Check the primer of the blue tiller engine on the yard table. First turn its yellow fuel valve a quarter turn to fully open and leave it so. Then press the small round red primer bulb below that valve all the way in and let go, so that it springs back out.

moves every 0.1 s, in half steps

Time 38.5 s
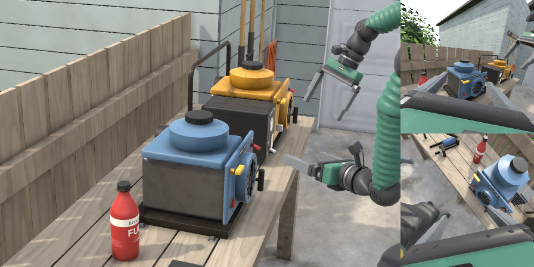C521 R597640665457590492432474568110e678543624 L571649594448507585585513551110e609567523

R502498500 L502498500
B499497500
B498490500
B495480500
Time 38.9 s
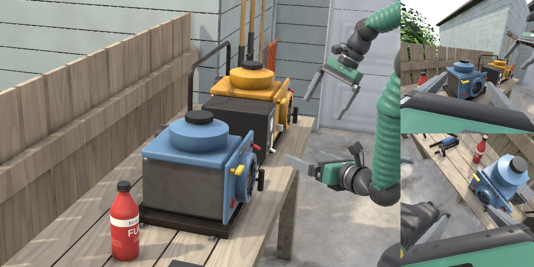C521 R597639667457590493432473568110e678543626 L571649595448507585585513551110e609567525

B493470500
B491462500
B489454500
R504500512 L504496512 B487448500
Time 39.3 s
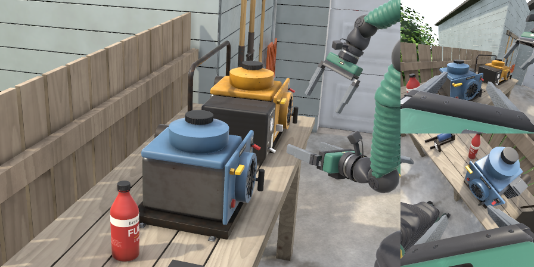C521 R602640686458590492432474568110e681543643 L576649615448507585585513551110e613567542

B485443500
B485439500
B484437500
B484437500
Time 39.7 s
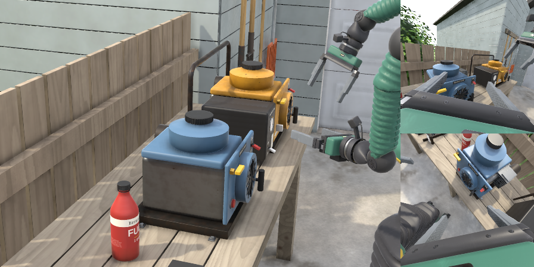C521 R609640714457590492432474568110e689543669 L583649643448507585585513551110e620567568

B485438500
B485440500
B486444500
B488449500
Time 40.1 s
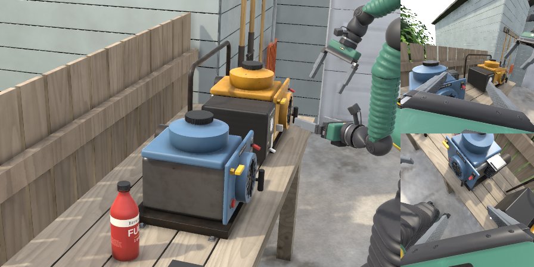C521 R616640741457590492432474568110e696543696 L590649670448507585585513551110e627567595

B489456500
B491464500
B493472500
B495481500
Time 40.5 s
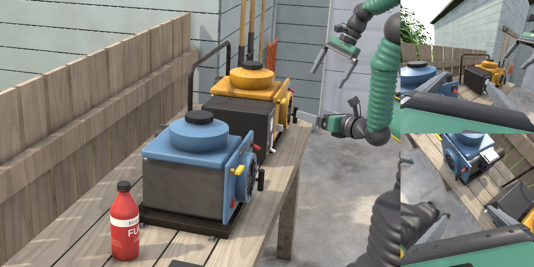C521 R620640757457590492432474568110e701543712 L594649685448507585585513551110e631567611

B498491500
hold
hold
hold
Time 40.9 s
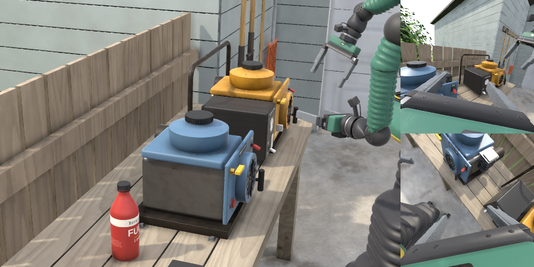C521 R620640756457590492431474568110e701543714 L594649685448507585585513551110e632567613

hold
hold
hold
hold
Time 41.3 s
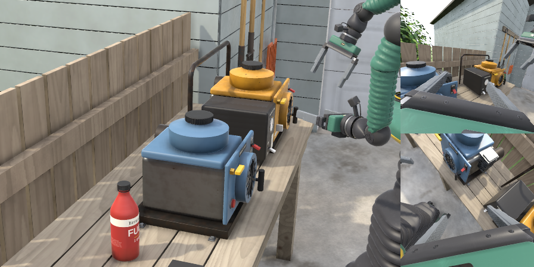C521 R620640757457590492432474568110e701543715 L594649686448507585585513551110e632567614

hold
hold
L492506485505500491470
L480516470512500480500
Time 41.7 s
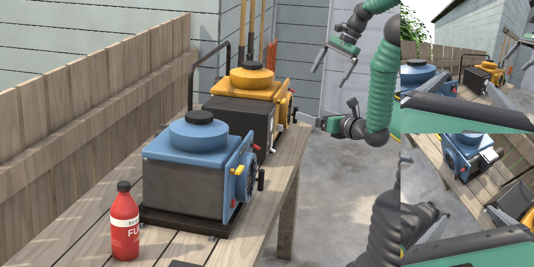C521 R620640757457590492432474568110e701543715 L593650684448507585585508551102e631567613

L471524459517500474500
L466530454518500469500
L464530452520500467500
L462530453520500465500
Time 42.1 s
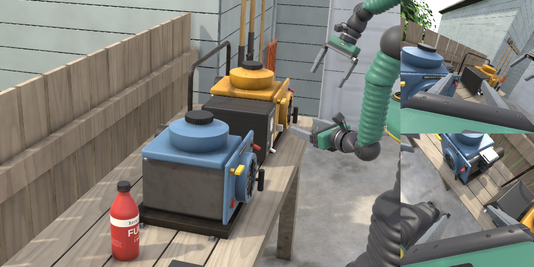C521 R620640757457590492432474568110e701543715 L585657674450507586584481550080e628574606

L462530453520500465500
L462530453520500467500
L462532455520500467500
L460532455518500465500
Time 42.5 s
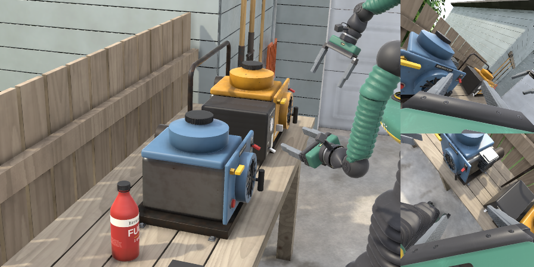C521 R620640757457590492432474568110e701543715 L576664664452506588576453544080e625582599

L458530457518500465500
L458530457520498467500
L458532459520498467500
L457532461520498465500
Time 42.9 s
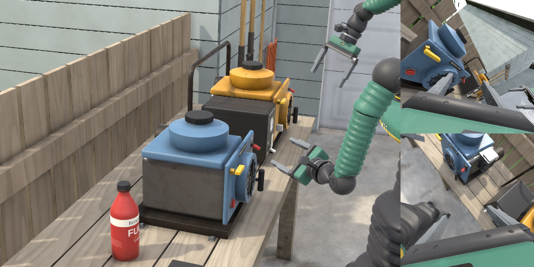C521 R620640756457590492432474568110e701543715 L566671655454505589561429535080e622592594

L453530464518500465500e485548494
L451530466518500467500e484552498
L450532470520498467500
L449532476520498465500
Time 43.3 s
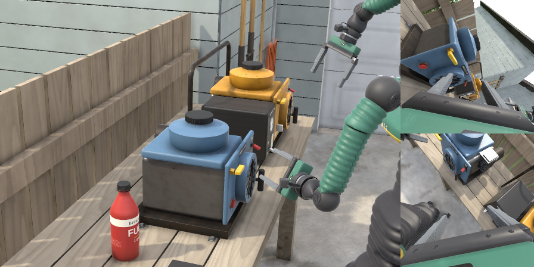C521 R620640756457590492432474568110e701543715 L556679648456503590541412523080e619604593

L446530487520498465500
L443528499518498465500
L444522519518498465500
L448514535518498467500
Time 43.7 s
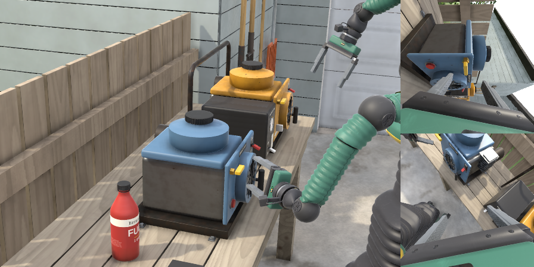C521 R620640756457590492432474568110e701543715 L543685649456502590517402510080e616617595

L461506543516498472500
L473500542513498476500
L484496532510498483500
L493496521507498491500
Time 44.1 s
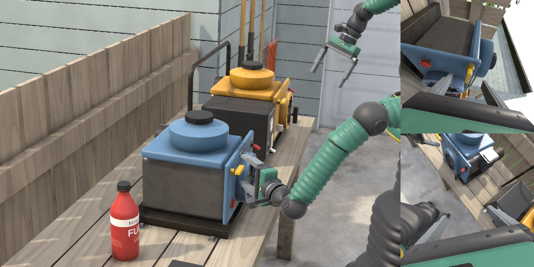C521 R620640757457590492432474568110e701543715 L538686656456500590501400500080e614623600

L497496510503498496500
L501496504
hold
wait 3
L504496501
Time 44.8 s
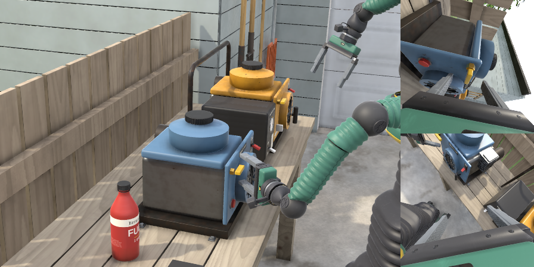C521 R620640757457590492432474568110e701543715 L537686657456500590500400500080e614623600

L504494501
hold
hold
hold
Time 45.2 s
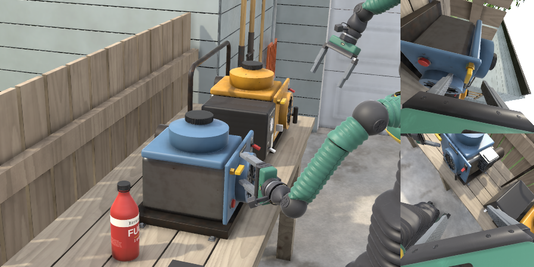C521 R620640757457590492432474568110e701543715 L538685657455500590500400500080e614622600

L493496511500500500460
L486496520498502500460
L486496520498502500460
L491496511500500500460
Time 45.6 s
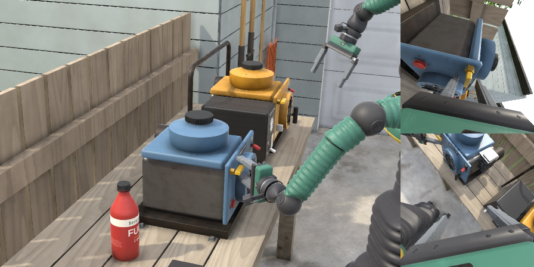C521 R620640757457590492432474568110e701543715 L535685661456500590500400500039e613623602

L499496504500498500460
L502496500498498500468
L502500500489500506500
L502500500479500509500
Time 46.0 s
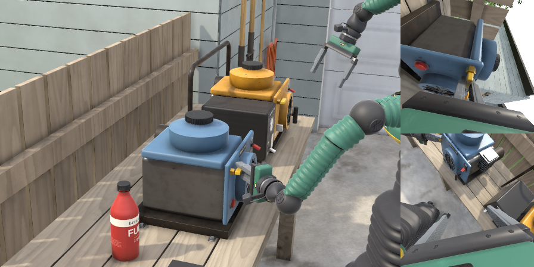C521 R619640756457590492432474568110e701543715 L535687661456504590502400505012e613623602

L502504498469500512500e494456519
L502506498461500513500
L499508496459500513500
L499506496459502513500
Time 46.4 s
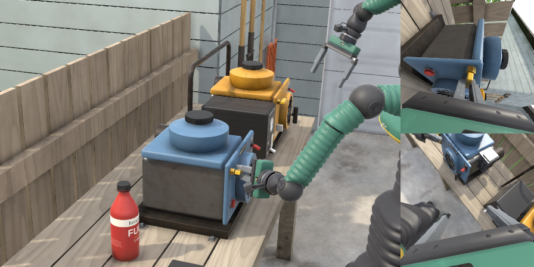C521 R619640757457590492432474568110e701543715 L534689660455520587509404526012e613613606

L499506494459502513500
L499506492458500516500
L499504492458500516500
L499504490459500513500
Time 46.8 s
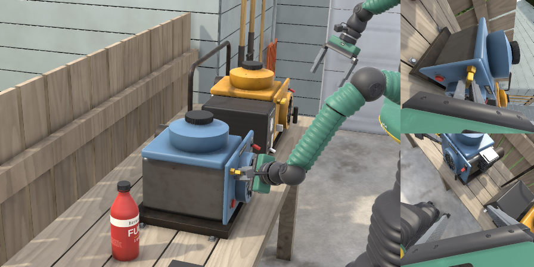C521 R619640757457590492432474568110e701543715 L534693659451541577518418555012e613602610

L499502490459500513500
L496502488459502513500
L496500488459502513500
L496500488460500515500
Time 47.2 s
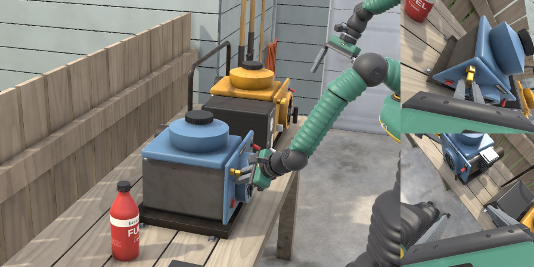C521 R620640757457590492432474568110e701543715 L533695657447556564525439575012e615594616

L496498486460500515500e511462541
L496498486460500515500
L496496486458500516500
L496496486459500513500
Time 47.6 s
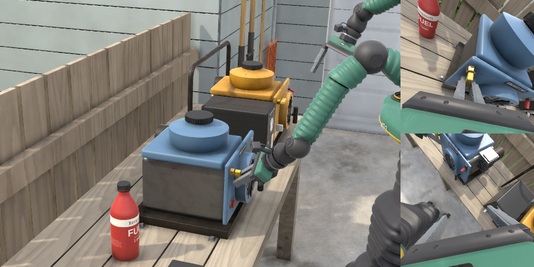C521 R620640757457590492432474568110e701543715 L532697654441566546530465589012e617587624

L496494486459500513500
L496492486459500513500
L496492486459500513500
L496490486461500513500
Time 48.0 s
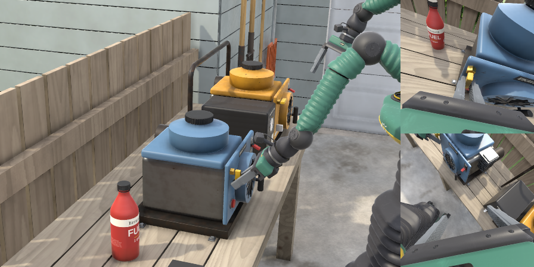C521 R619640757458590492432474568110e701543715 L531697651434571527532494595012e620584637

L497490490469502510500
L497488492479502507500
L499488496487500506500
hold
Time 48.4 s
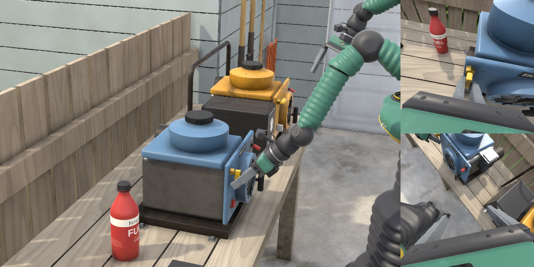C521 R619640757458590492432474568110e701543715 L531697650432571520533505594014e621584646

L499490496
hold
L499490496496498502521
L500490500502498500500
